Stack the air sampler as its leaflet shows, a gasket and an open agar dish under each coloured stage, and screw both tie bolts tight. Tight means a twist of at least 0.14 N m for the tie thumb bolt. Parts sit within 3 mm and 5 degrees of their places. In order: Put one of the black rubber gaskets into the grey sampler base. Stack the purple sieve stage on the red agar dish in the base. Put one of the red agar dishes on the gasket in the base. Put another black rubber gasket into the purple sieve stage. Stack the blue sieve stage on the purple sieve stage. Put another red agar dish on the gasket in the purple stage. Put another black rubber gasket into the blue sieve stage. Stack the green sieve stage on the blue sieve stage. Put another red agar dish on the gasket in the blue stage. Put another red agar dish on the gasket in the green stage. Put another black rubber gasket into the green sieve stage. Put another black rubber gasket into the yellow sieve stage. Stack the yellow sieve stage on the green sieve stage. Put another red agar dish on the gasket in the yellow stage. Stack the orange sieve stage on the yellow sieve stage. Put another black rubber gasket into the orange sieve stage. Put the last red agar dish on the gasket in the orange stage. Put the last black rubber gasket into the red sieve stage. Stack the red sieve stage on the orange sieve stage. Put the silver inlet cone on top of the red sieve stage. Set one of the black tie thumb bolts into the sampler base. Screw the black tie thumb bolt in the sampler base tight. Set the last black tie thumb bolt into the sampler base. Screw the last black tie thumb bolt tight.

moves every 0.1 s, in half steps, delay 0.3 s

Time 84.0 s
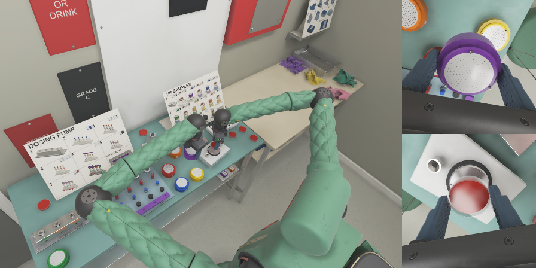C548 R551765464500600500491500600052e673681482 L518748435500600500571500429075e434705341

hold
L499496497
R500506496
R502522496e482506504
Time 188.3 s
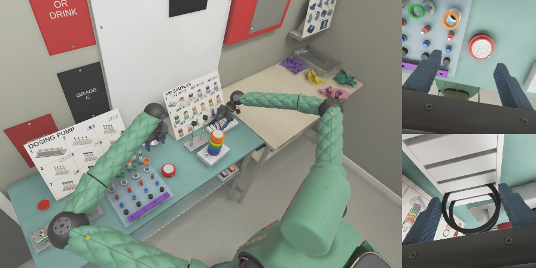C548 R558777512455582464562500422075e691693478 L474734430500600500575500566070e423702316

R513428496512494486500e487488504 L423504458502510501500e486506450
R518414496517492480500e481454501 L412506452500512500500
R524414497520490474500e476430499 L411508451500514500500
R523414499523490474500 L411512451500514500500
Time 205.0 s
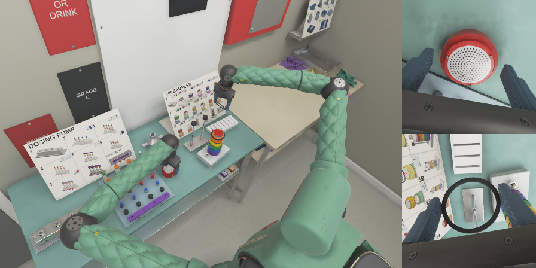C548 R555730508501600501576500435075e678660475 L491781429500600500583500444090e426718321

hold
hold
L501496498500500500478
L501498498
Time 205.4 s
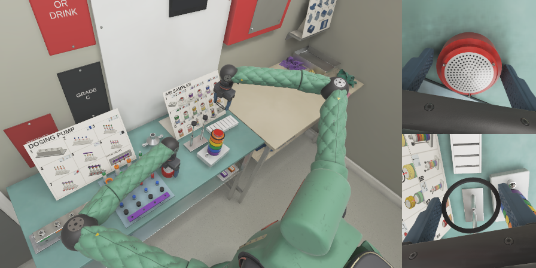C548 R556730508501600501576500435075e678660475 L490785429500600500583500444090e426721321

hold
hold
hold
hold
hold
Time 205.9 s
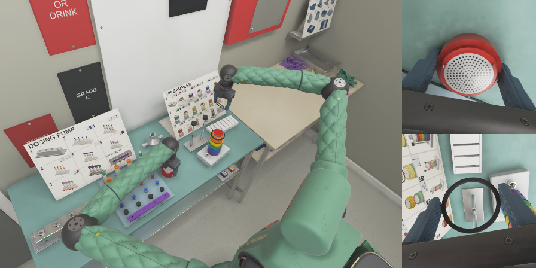C548 R556730508501600501576500435075e678660475 L491785429500600500583500444075e426721321

hold
L502484496
L504466500
L517446507
L531432514500498500500
L546422524500496500500e520468553
L556418531500496500500e526466563
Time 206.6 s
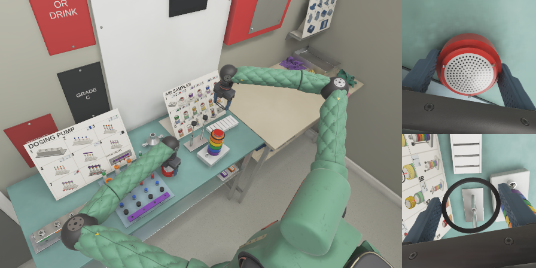C548 R555730508501600501576500435075e678660475 L491782429500600500583500444075e426720321

L560420531500496500500e532468569
L562420532500496500500e533468567
L566420534500496500500e536464569
L566420534500496500500e540464570
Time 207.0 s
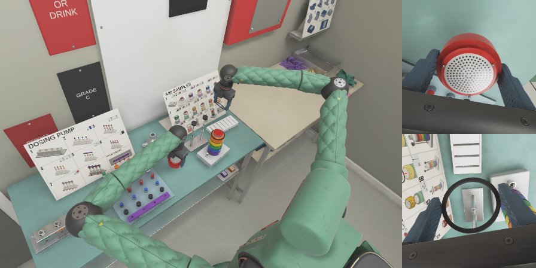C548 R556730508501600501576500435075e678660475 L500766435500600500584500445075e429712331

Re484502505 L564422533501496498500e543466565
L566422534501494498500
L567426535500494500500
L571428537502496501500
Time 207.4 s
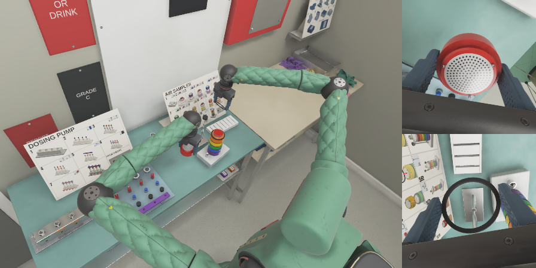C548 R555730508501600501576500435075e678659475 L515750443500600500585500448075e436703344

L576438540502496501500
L577448542500496500500e564470567
L580468542500496500500
L574488539
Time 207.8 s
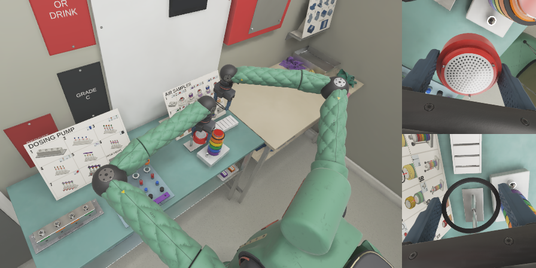C548 R556730508501600501576500435075e678659475 L528735451500600499587500451075e447694358

L557506530
L535514516501498498500
L513510505
L504500497
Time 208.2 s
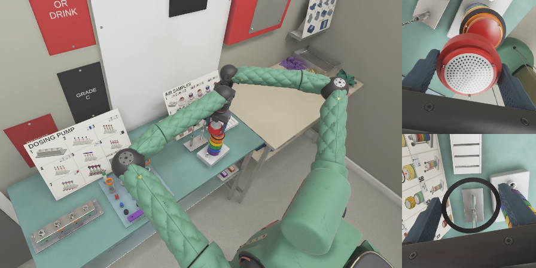C548 R556730508501600501576500435075e677660475 L547727462499600499589500454075e460689372

hold
hold
L501496498
hold
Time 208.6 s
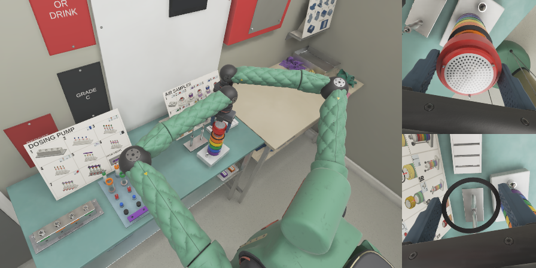C548 R555730508501600501576500435075e677659475 L552730464500600500589500455075e464690375

L499506497502502501500
L500524496
L502534496500502500500
L501532498500502500500
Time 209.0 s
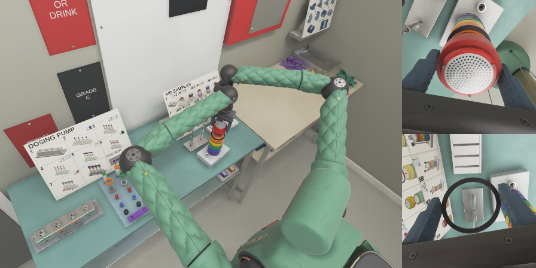C548 R556730508501600501576500435075e677659475 L552730465500600500589500455075e464690375

L502526496500502500500e507520508
L500520496e503516504
L499510497e504512505
L499504497
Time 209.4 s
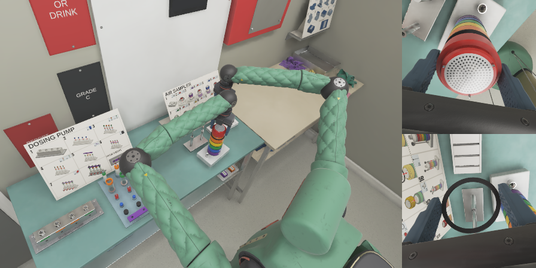C548 R555730508501600501576500435075e677659475 L552736465500600500588500453075e464694375

L499498497500500500514
L500498496500500500513
hold
hold
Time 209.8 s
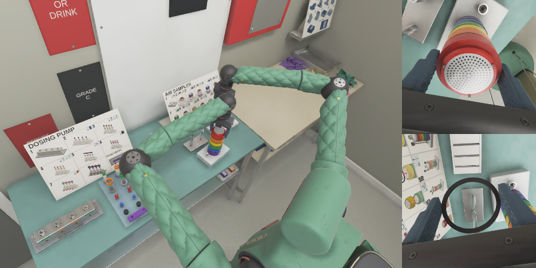C548 R556730508501600501576500435075e677660475 L552740464500600500588500453075e463696375

hold
hold
L501496498
hold
hold
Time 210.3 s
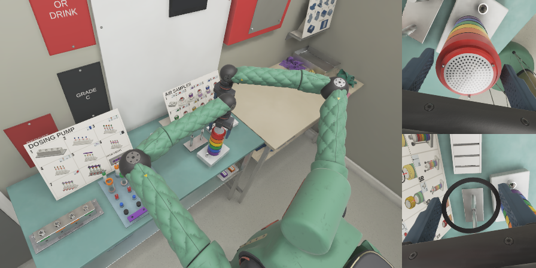C548 R556730508501600501576500435075e677659475 L552740464500600500588500453088e463696375

hold
L500486496
L500472496
L497456494
L494444490500500500462
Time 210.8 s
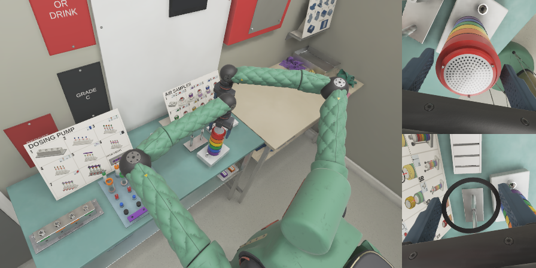C548 R556730508501600501576500435075e677659475 L552740465500600500588500453088e463696375

L484430487500496500500
L471424487500492500500e494466490
L448432491500486500500e483470480
L428452496500478500500e475480474
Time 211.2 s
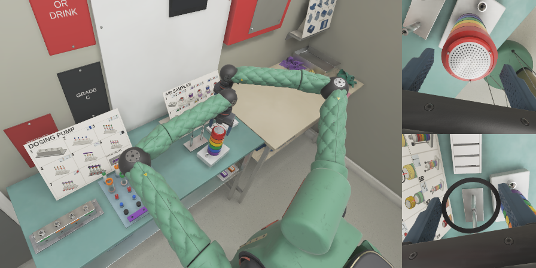C548 R556730508501600501576500435075e677659475 L552732464500600500588500453088e463692375

L418476502500474500500e474498475
L410492507500474500500e473508474
L411508510500474500500
R500496496 L413518511500470500500
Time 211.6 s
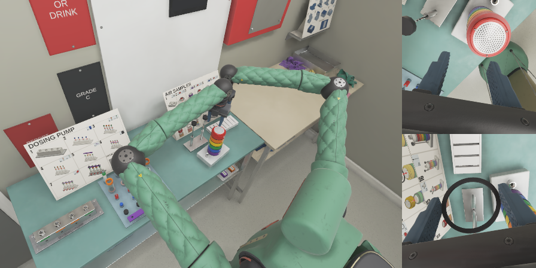C548 R556730508501600501576500435075e677659475 L541718462500600500593500463050e458684369

R501492485505498496500 L418524511500470500500
R501486471512496490500 L417526513502470501500
R497482458518494487500 L418526511502470501500
R496480451523492483500 L415528512500470500500e487518486
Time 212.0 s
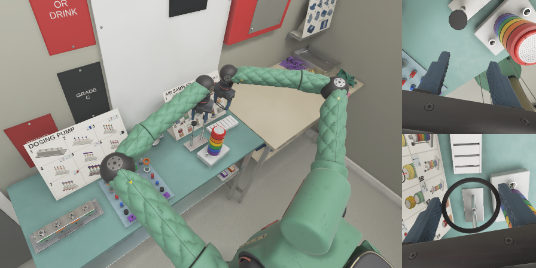C548 R555730508501600501576500435075e677659475 L521720465500600500599500483050e451686362

R499480450525490479500e459478501 L417530513500470500500
R498482452525490479500e458492507 L419530512501468503500
R499484454525492482500e455486504 L421536513502470501500
R500484453528490481500 L424542512500470500500
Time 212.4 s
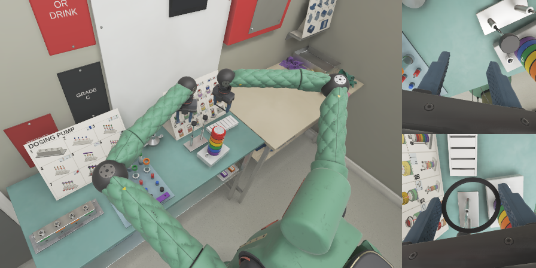C548 R555727500510599514579501438075e674653474 L502727469501600500600499507050e446689356

R498484452528490481500 L427546509500472500500
R496484451528490481500 L430550509502472501500
R495488453527490483500 L437558508502472501500
R495490453527492483500 L444562507502474501500
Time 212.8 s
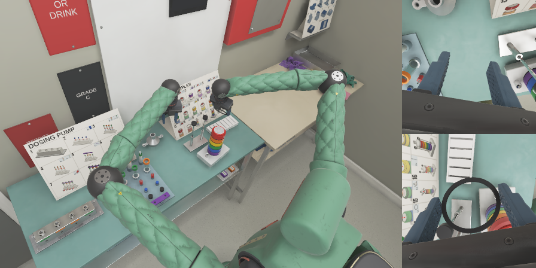C548 R555724491521593532582501443075e667648473 L487734472500600500596500527050e443693353

R496494451529492484500 L456566506500478500500e504538509
R495498450528490485500e424464485 L470560502500482500500e508532511
R496502448528490485500e415458476 L479548501501488503500
R496508451525492486500e415466478 L489532499502494501500
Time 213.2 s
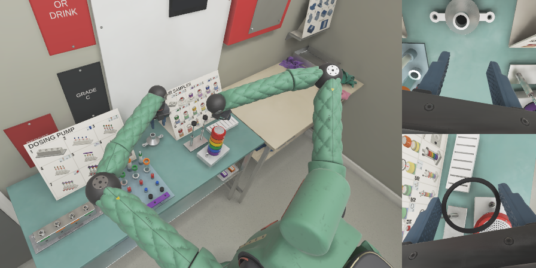C548 R554722480531578555587500451075e656640470 L470749474500600500587500549050e441701351

R496508460516496490500e431484489 L495510497
R497512471510498494500 L499502497500498500500
R499508484
R501500494
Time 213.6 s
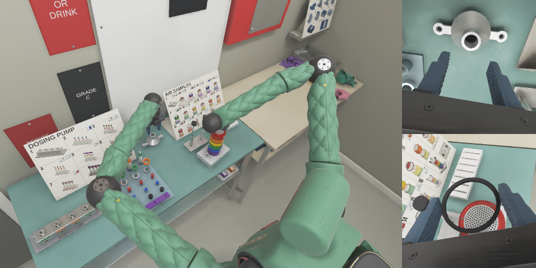C548 R553723470534561572590500457075e641630465 L465760475500600500582500558050e440705350

L502496496
hold
hold
hold
